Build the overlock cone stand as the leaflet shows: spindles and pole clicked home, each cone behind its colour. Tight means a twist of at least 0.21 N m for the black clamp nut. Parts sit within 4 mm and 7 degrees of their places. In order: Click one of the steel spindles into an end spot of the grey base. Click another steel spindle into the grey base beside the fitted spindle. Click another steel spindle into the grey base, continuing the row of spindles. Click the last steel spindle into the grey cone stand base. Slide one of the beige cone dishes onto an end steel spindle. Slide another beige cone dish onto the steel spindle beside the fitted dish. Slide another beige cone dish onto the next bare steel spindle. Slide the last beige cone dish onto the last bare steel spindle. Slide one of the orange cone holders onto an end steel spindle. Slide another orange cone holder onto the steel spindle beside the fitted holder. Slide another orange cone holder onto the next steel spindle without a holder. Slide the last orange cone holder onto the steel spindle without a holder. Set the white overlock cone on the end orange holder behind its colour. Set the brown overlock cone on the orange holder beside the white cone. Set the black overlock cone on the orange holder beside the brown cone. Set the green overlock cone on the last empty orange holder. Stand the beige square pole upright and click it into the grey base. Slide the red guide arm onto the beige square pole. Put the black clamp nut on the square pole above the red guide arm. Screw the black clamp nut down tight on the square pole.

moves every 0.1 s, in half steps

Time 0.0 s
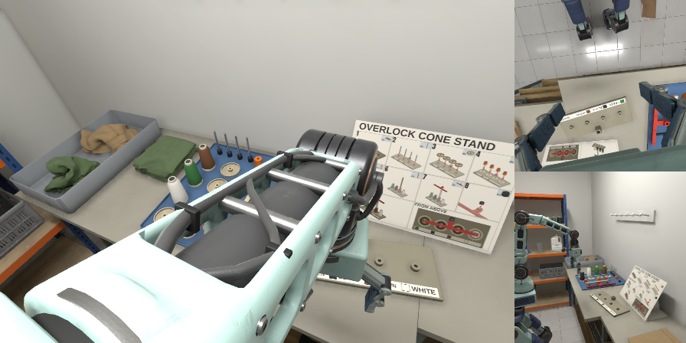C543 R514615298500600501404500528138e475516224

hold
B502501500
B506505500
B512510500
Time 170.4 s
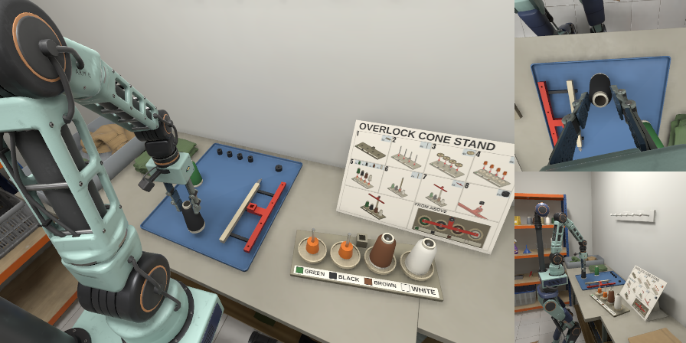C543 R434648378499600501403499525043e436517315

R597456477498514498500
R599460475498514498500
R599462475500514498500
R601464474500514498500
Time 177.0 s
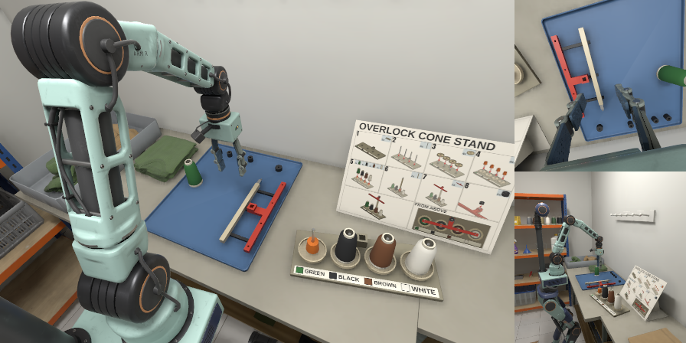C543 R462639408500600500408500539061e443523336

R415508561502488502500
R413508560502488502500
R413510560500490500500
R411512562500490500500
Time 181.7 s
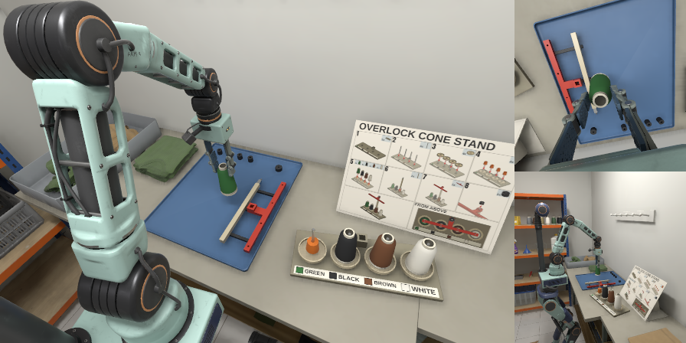C543 R460639405500600502409499541043e441522334

R580474435498512500500
R582474435498510500500
R580474435498510498500
R580474435498512498500
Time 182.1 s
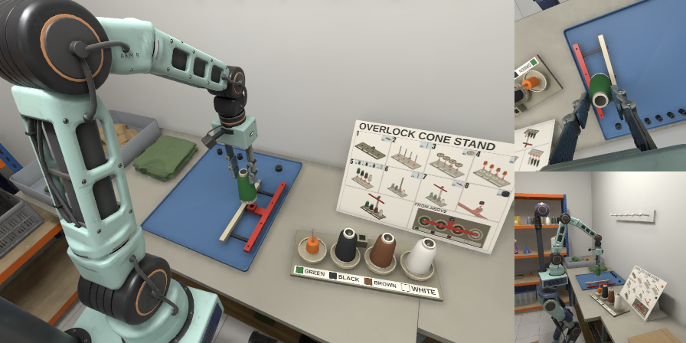C543 R477633391500600501412499548043e443519323

R580476435500512500500
R580476435500512500500
R582476435498512498500
R582478435498512498500
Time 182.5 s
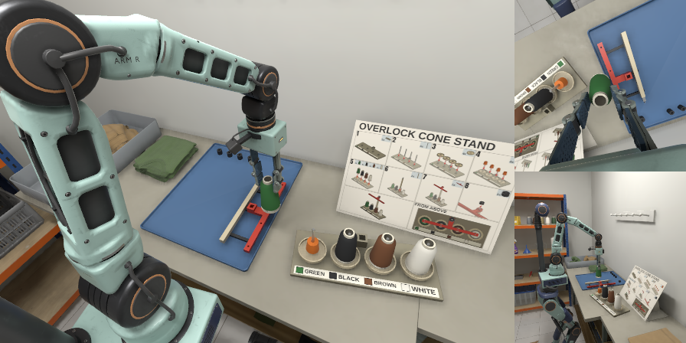C543 R495628376500600501417499556043e444518317

R582480435500510498500
R580482435500510500500
R580484435498510500500
R575490440498508498500
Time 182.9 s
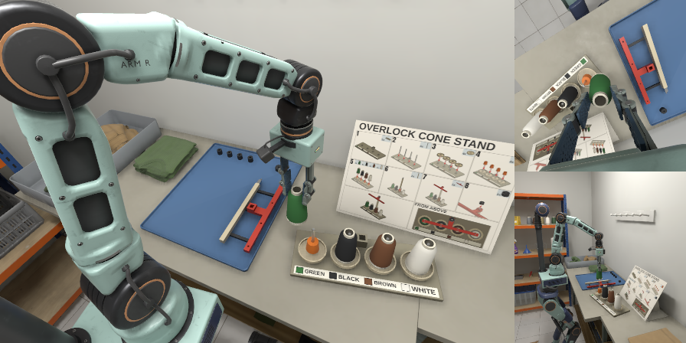C543 R513624362499600501422499562043e447518315

R564496450500506498500
R541504466
R520512484
R507510495
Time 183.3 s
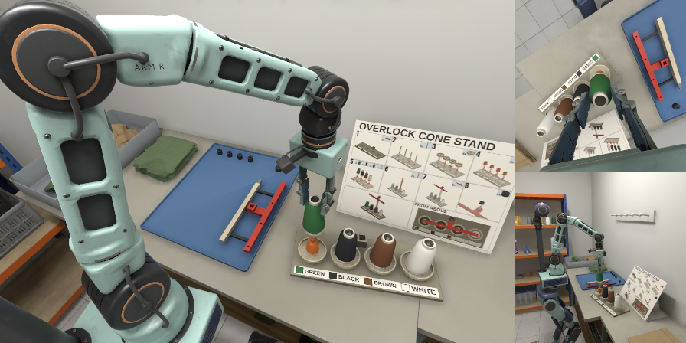C543 R520626355500600501423499563043e451519316

hold
hold
hold
R498510502
R498524502
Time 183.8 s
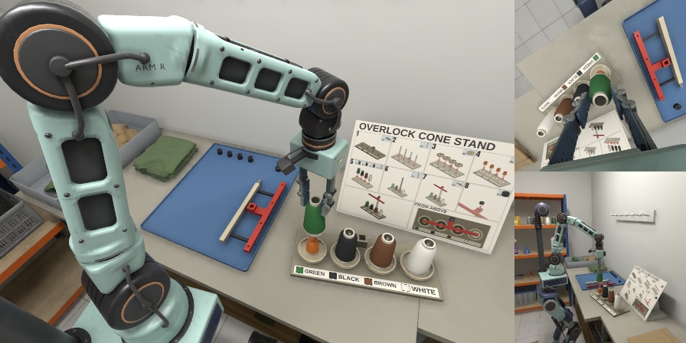C543 R521627355500600501423499563043e451519316

R498544500
R500562500
R500580500
R500588500
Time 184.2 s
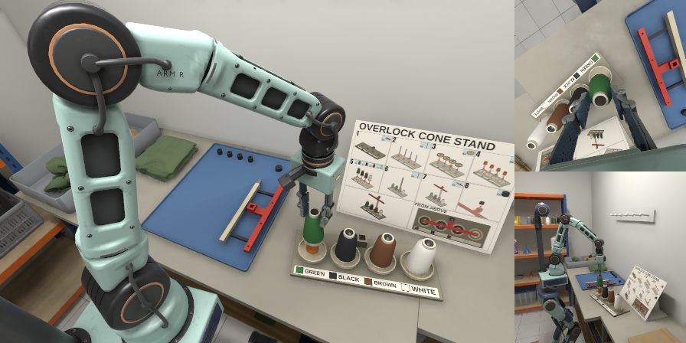C543 R520640356500600501423499563043e456521321

R500576498
R498556498
R498534500
R500520500
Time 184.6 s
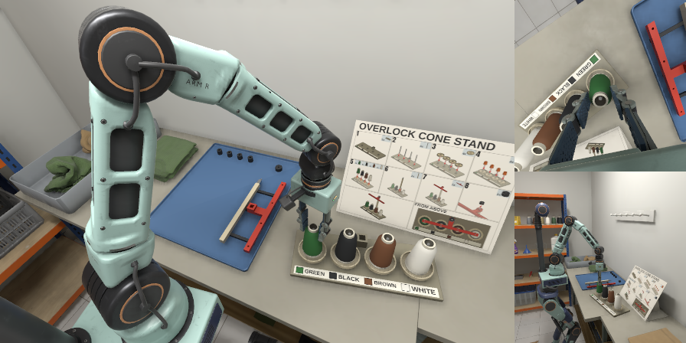C543 R520653355500600501423499564043e462524327

hold
R500500500
hold
hold
R500500500500500500515
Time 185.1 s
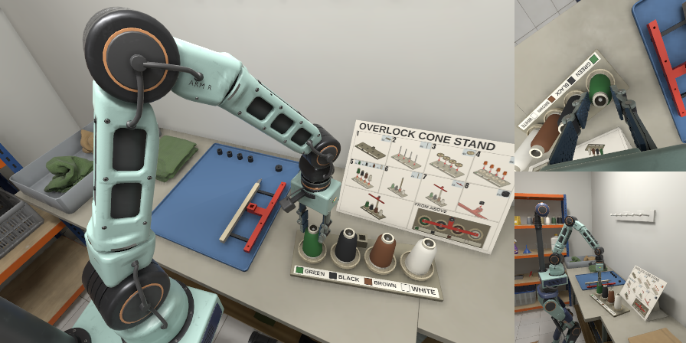C543 R520654355500600501423500564043e462524327

hold
hold
hold
hold
hold
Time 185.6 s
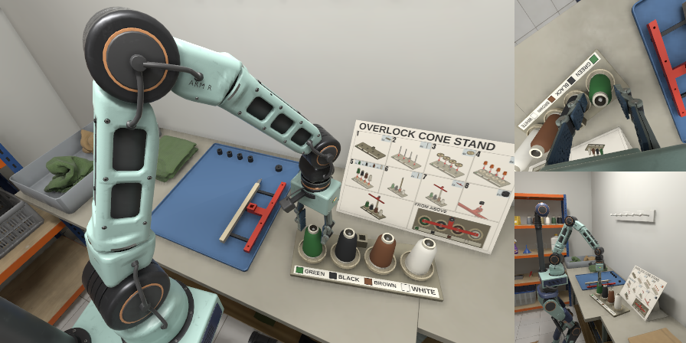C543 R520654355500600501423500564058e462524327

R500492500
R500480500
R498464502
R495448507498500500500
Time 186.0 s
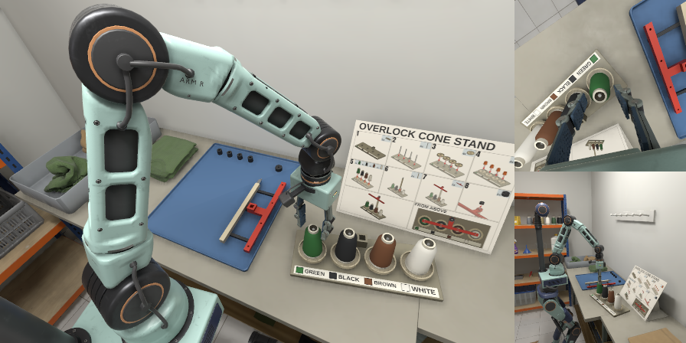C543 R520648356500600501423500564058e460523325

R481452522494498503500
R463470545487496508500
R446492564480492514476
R438510576476492514500
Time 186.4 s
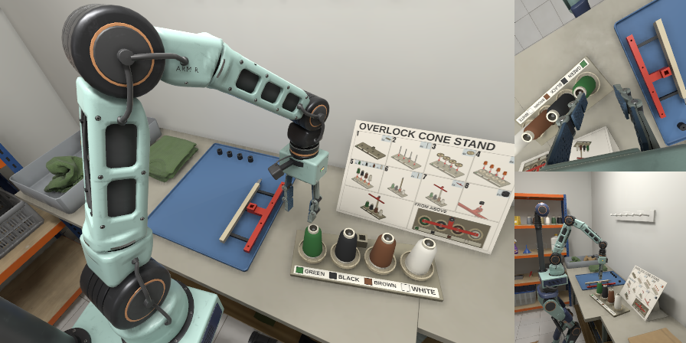C543 R511643366493599490420501560053e457523329

R434520578474490515500
R434526576474490517500
R436530576474490517500
R438532574474492517500
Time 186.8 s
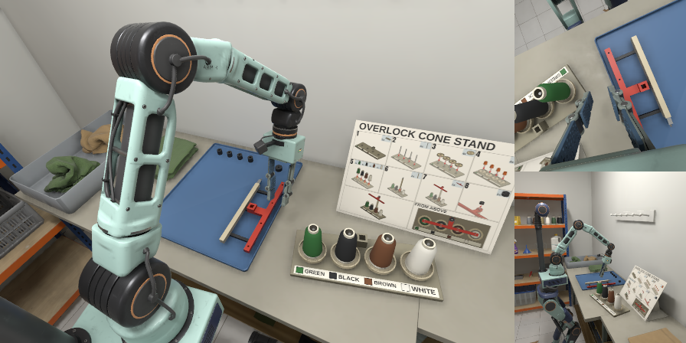C543 R497649384483594469416503554034e460533347

R438536574476492516500
R436538574476490516500
R439540571476490516500
R439544571474492517500
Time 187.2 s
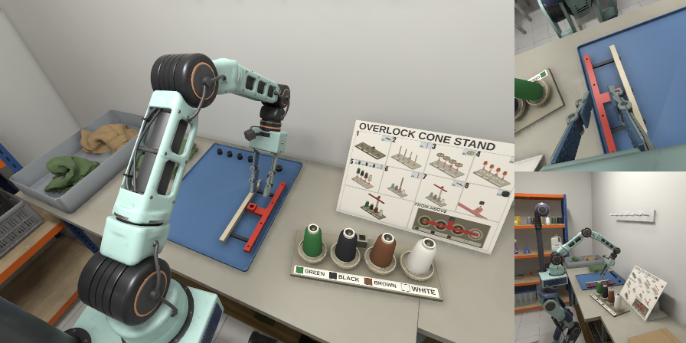C543 R483657400475583451412502547034e462551367

R443546569476492516500
R448548562482492513500
R459546546487494508500
R478538526495498505500
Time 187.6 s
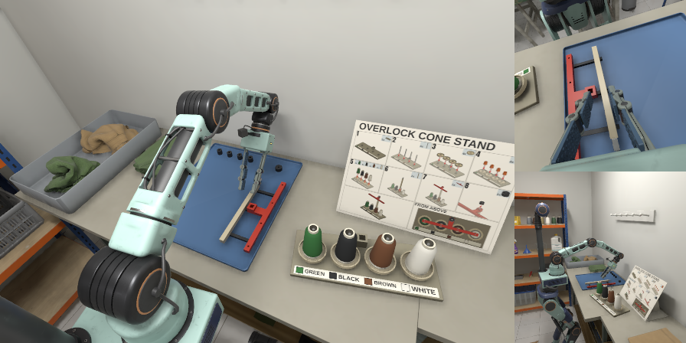C543 R473667412471573438409500542034e462576381

R494524511
hold
hold
hold
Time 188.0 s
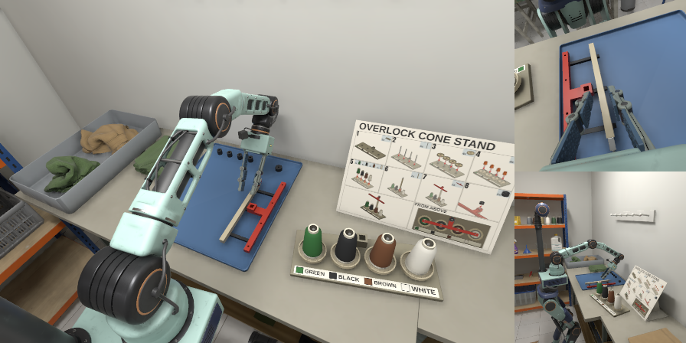C543 R473669412471573439410499543034e463580382

R500510500
R500522500
R500536500
R500546500
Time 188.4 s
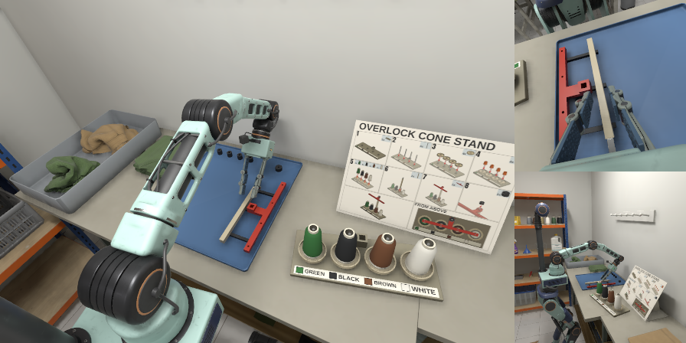C543 R473675412471573439410499543034e463582383

R500540500
R500526500
R500514500
hold
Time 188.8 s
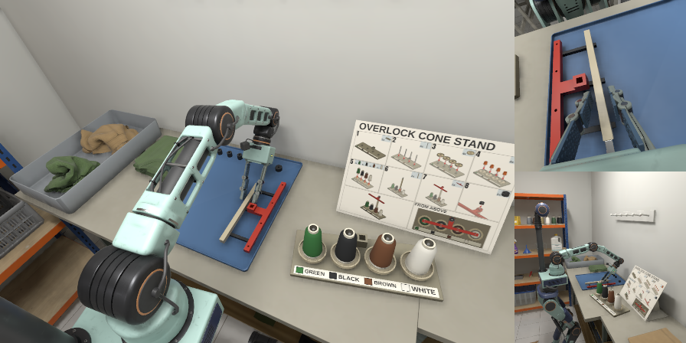C543 R473680412471573439410499543034e464587384

hold
R500498500500500500466
hold
hold
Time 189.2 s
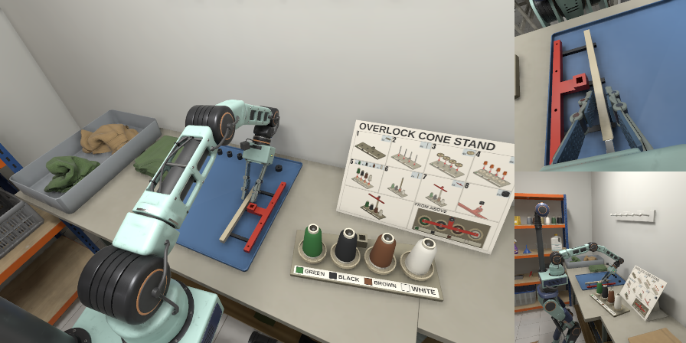C543 R473680412470573439410499543017e464587384

hold
hold
hold
hold
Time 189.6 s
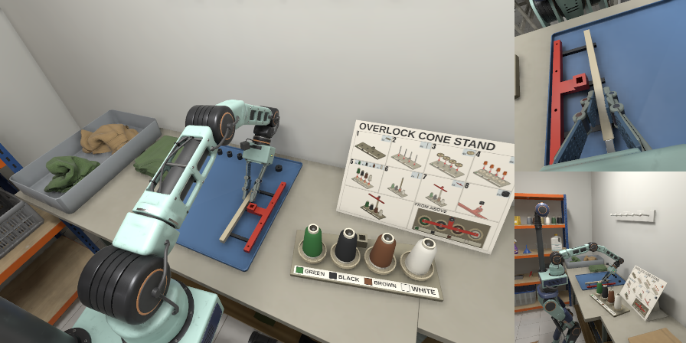C543 R473680412470573439410499543015e464587384

hold
R500486500
R504466499500500498500
R518440497501504496500
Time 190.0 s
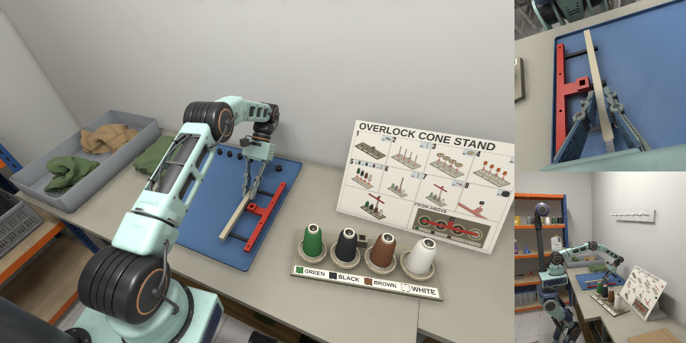C543 R473675412471574439410500543015e463584383

R533422494505506491500
R553414487507510484500
R566416482508514478500
R573420479510518476500
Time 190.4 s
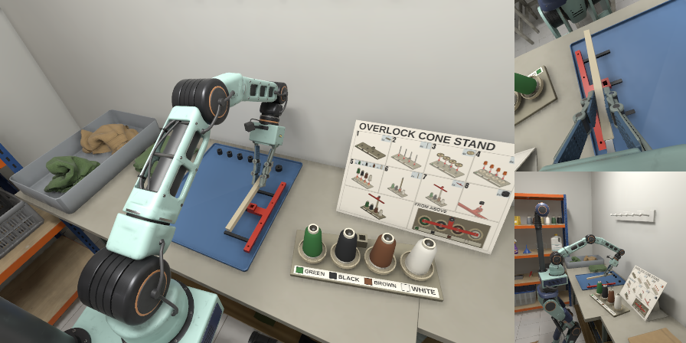C543 R486657409476581447415509552015e464567377

R575422479512518476500
R575426475512518474500
R576428472512518474500
R574428471514518473500
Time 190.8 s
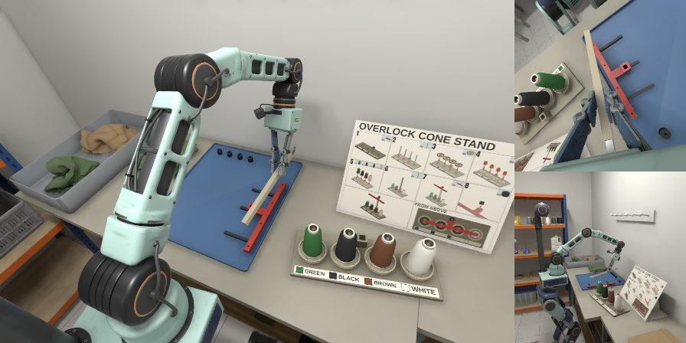C543 R502641403486590458426518564015e464552366

R576428469513520471500
R571434467511520472500
R569438466511520472500
R565442464513518471500
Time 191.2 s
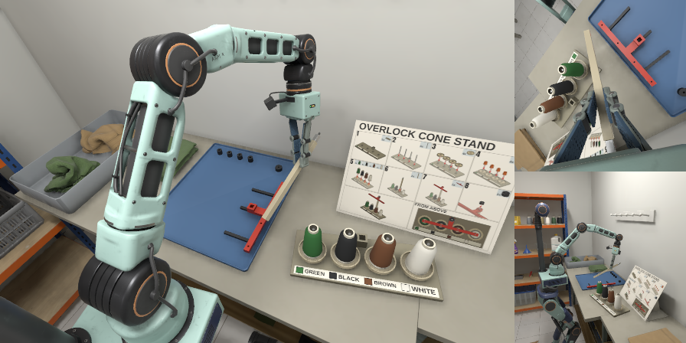C543 R518627396501595469442526577015e461540356

R563442465513518471500
R561446463513520471500
R559452463513520471500
R554456462513520471500
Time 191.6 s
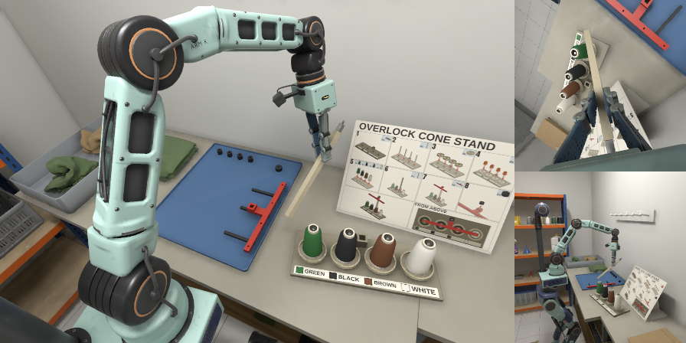C543 R531615387518596478460528587015e457531346

R550458463513520471500
R546464463512518474500
R546468462512520474500
R542474462514520473500
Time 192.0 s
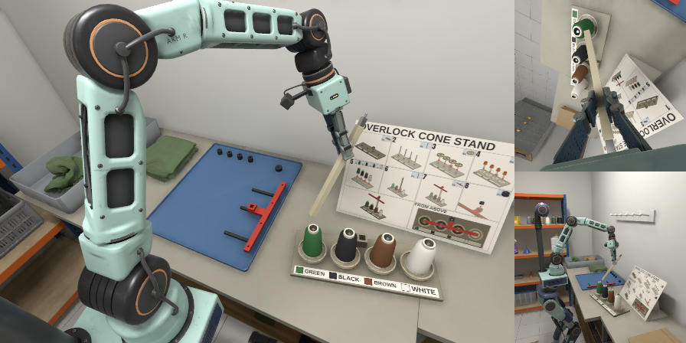C543 R542608379534592483480525595015e452525337

R538480463513520471500
R536486463513520471500
R533494466513518471500
R529502469513518471500
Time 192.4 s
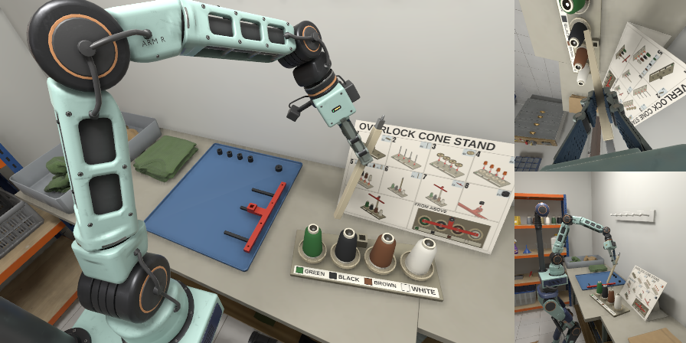C543 R549606371552584487498517599015e447522330

R525510469513520471500
R521522468514520473500
R515534469514520473500
R510552474512518476500
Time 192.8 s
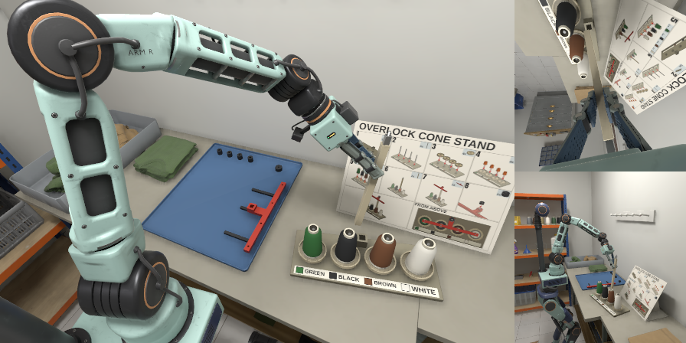C543 R554612364567573486516505599015e443521329

R503566481510516478500
R500558490506510487500
R499540494
R499520496
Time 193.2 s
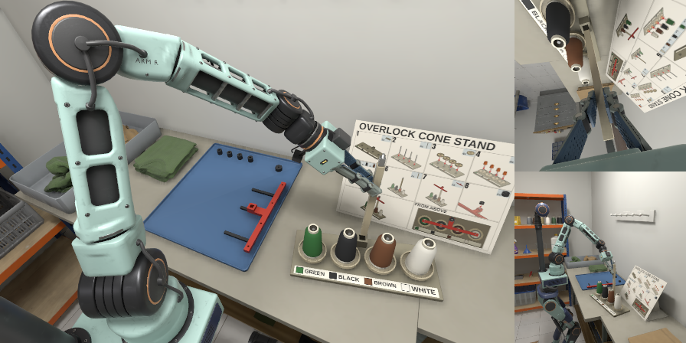C543 R554623362572568484521500598015e441524339

hold
hold
hold
R500504500
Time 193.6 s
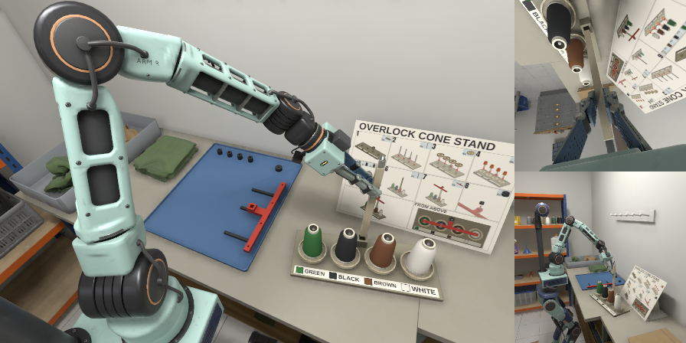C543 R554623362571568485521500598015e441525339

R500510500
R500512500
R500512500
R500512500
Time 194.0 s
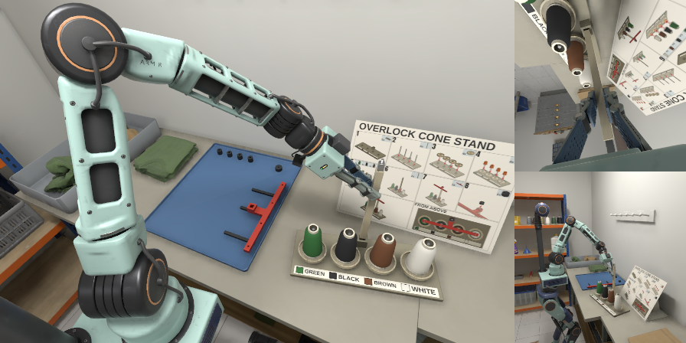C543 R554626362571568484521500598015e441526341

R500514500
R498512500
R498510500
hold
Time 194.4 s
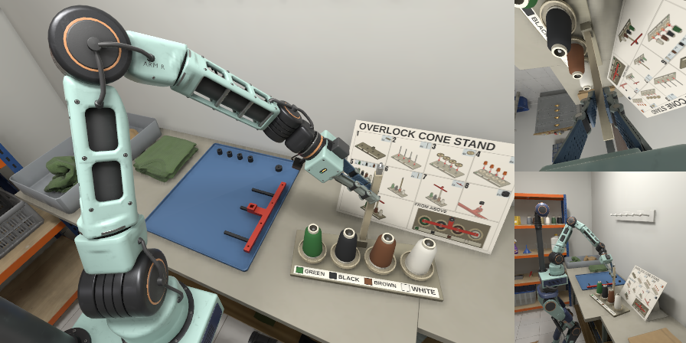C543 R554629362571568484521500598015e441527344

hold
hold
R500510500
R500520500
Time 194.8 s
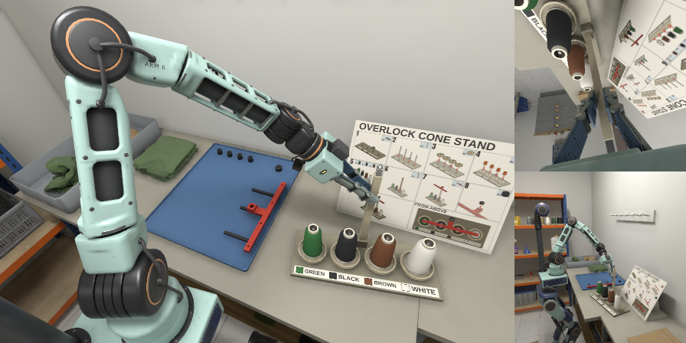C543 R554630362571568485521500598015e441528345

R500526500
R500528500
R500528500
R500522500
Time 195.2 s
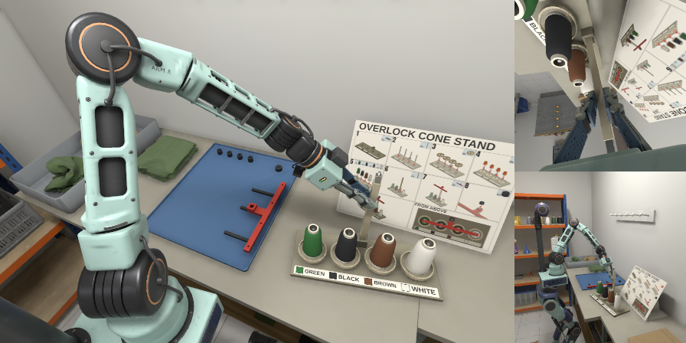C543 R554635362572568485522499598015e441531350

R498518502
hold
hold
R498510502
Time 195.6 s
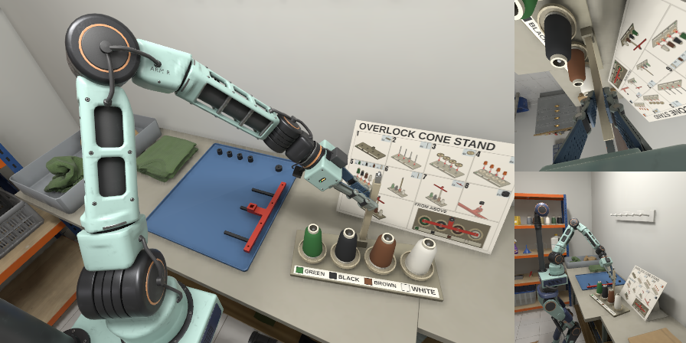C543 R554635362572567484522499598015e440532352

R498502502
R498496502
R498492502
R498490502
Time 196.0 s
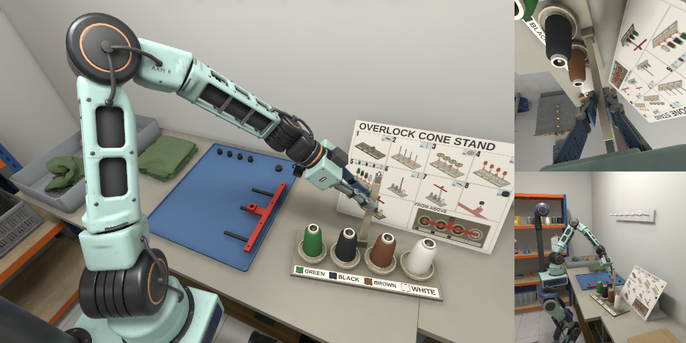C543 R554635362571568484522500598015e440531350

hold
hold
R498498500500500500500
hold
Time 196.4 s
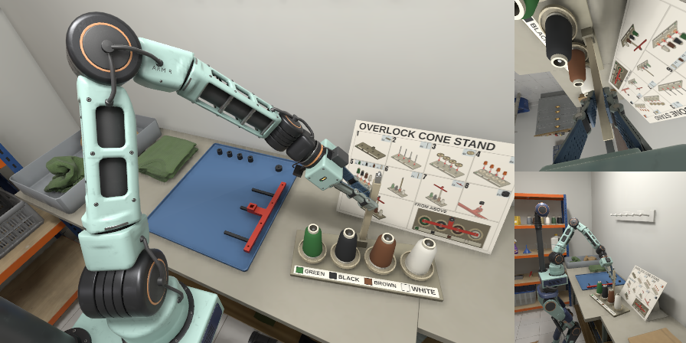C543 R554635362571568484522500598015e441531350

hold
hold
R500498500
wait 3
R500500500500500500519
hold
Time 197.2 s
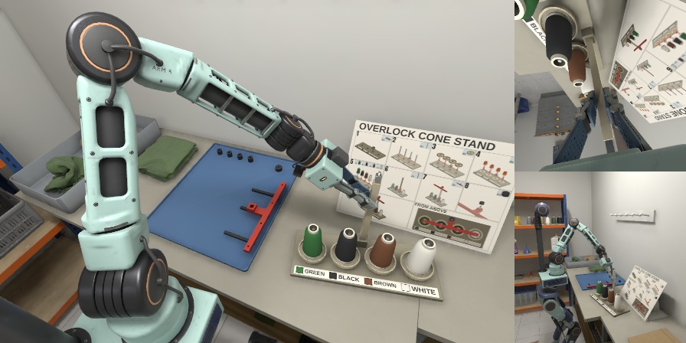C543 R554635362571568484522500598017e441531350

hold
hold
hold
hold
R496498501
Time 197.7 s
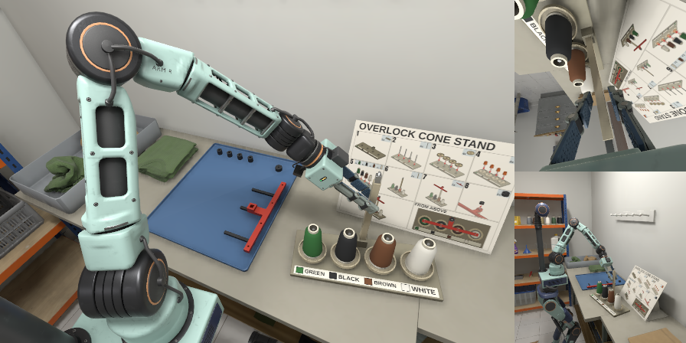C543 R554635362571568484522500598034e441531350

R488486502
R477470506
R461458509
R449456513500498500500
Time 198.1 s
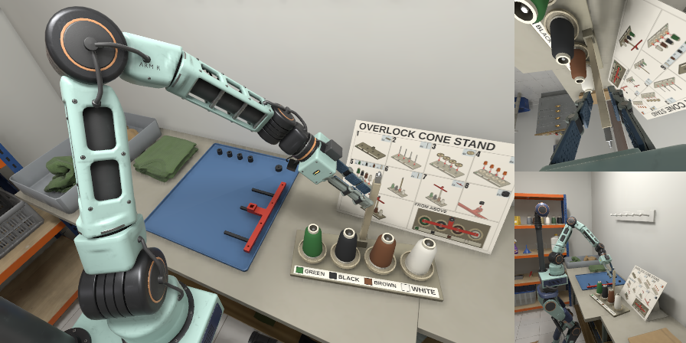C543 R549629363571568484522500598034e438527343

R444474518498494502500
R443496522497490507500
R444512526494482511500
R444520526491474516506
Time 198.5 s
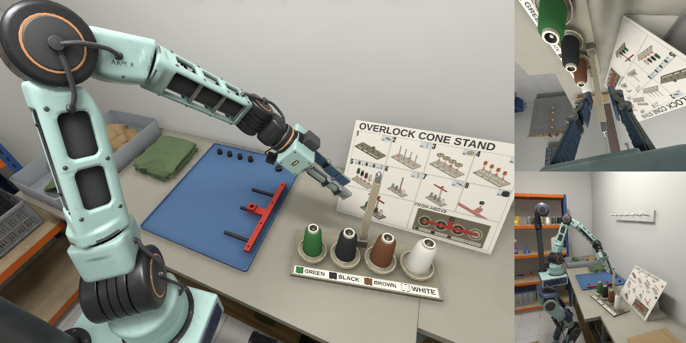C543 R537627368569571489513503599034e434522334

R444524526491470520500
R446526528491470520500
R448528527491470520500
R448530527489472520500
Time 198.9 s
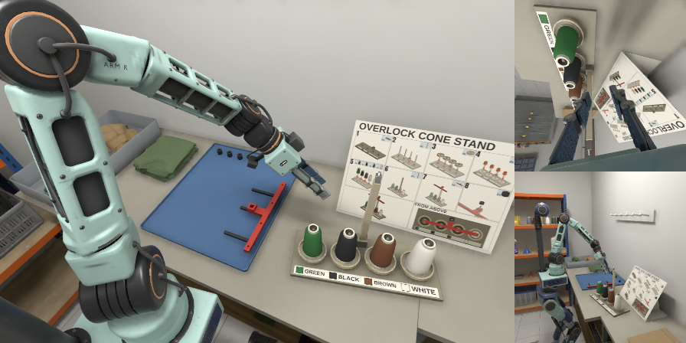C543 R525632374560580498489510599040e436520327

R447530523491472520500
R448528525491470520500
R448528525491470520500
R448530525491470518500
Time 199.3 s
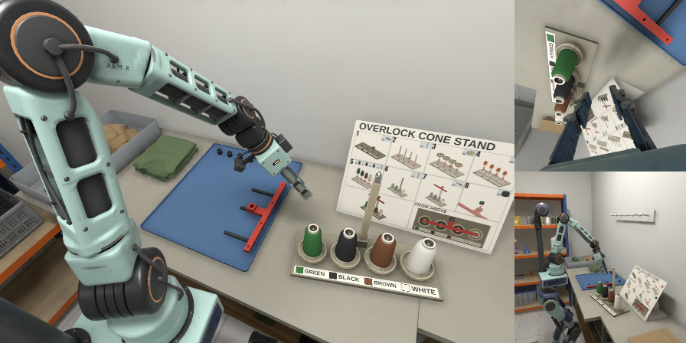C543 R513639380548588504466514593040e438519326

R448532525491470518500
R447532523491472520500
R450532525491472520500
R450532525491470520500
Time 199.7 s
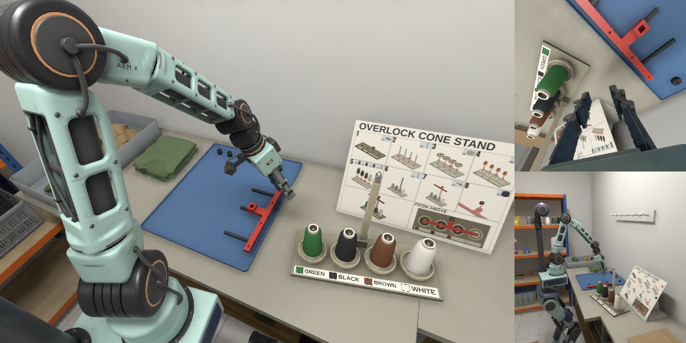C543 R502646386534594507445514582040e440520329

R450532525491470520500
R449534523491470520500
R449534523491470520500
R450534525491470520500
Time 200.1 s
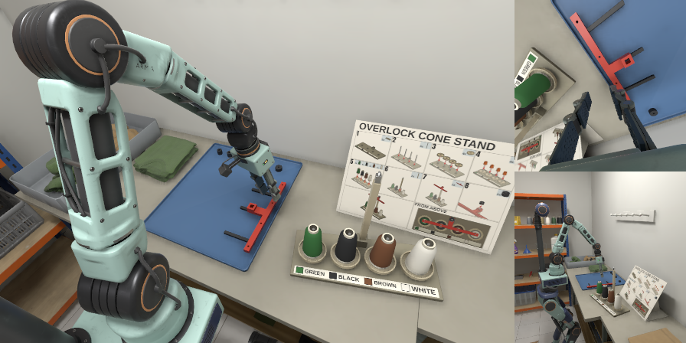C543 R490653391519598506426510567040e444523334

R451536523491470520500
R453536522491470518500
R452540525493472517500
R453544522495478515500
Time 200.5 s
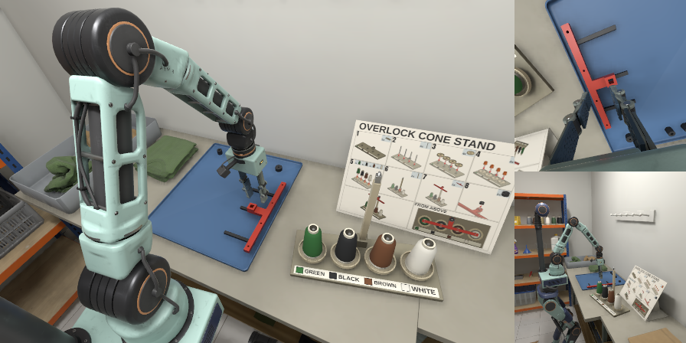C543 R480661396504600502412503548040e449527342

R470540515495488509500
R485530507499494504500
R494514503
hold
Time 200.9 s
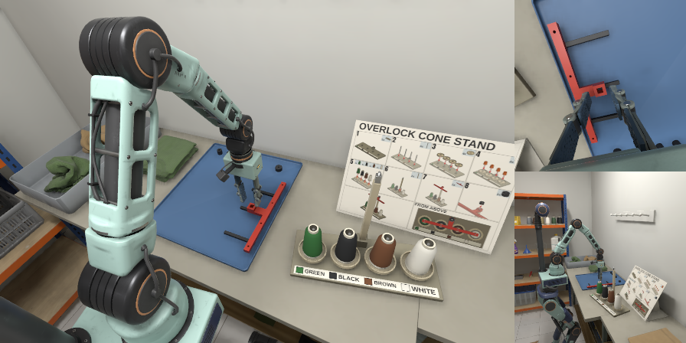C543 R475668399500600501409500542040e451531347

hold
R500506500
R500516500
R502526500
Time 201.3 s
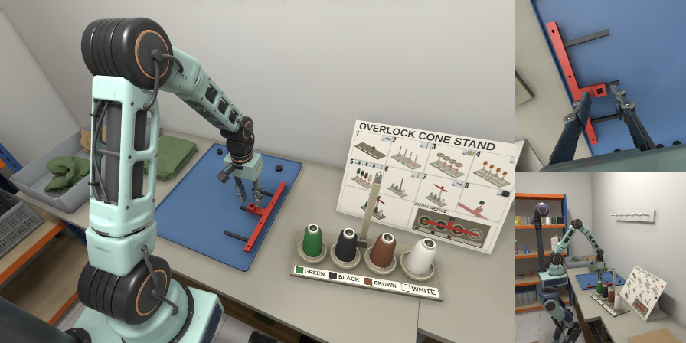C543 R475669399500600501410499543040e452531348

R502532500
R500528500
R500518500
R500508500
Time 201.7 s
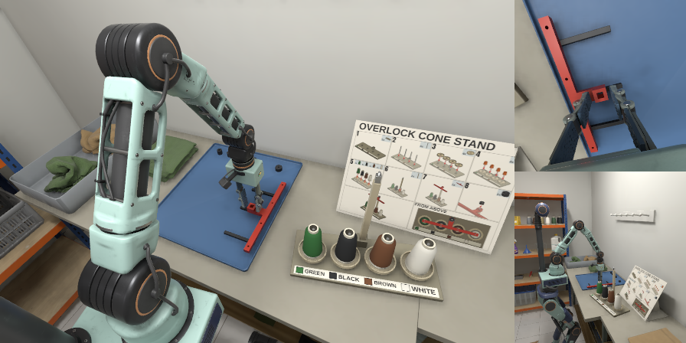C543 R476675399500600501410499543040e454534352

hold
hold
R500500500500500500460
hold
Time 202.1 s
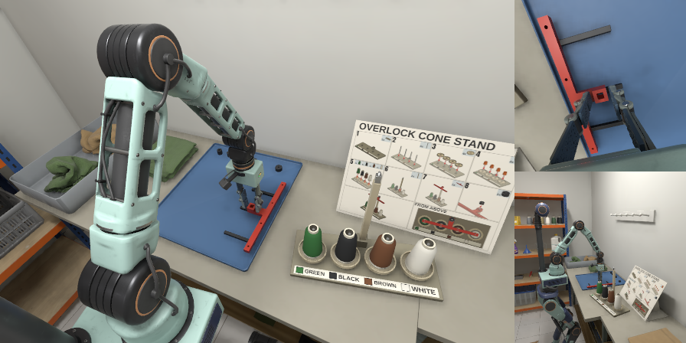C543 R476676399500600501410499543033e454534352

hold
hold
hold
hold
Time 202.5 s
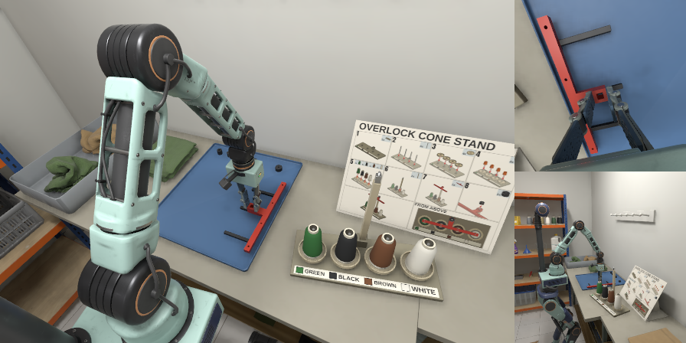C543 R476676399500600501410499543026e454534352

hold
hold
R500484500
R500464500500502500500
R504436497500506500500
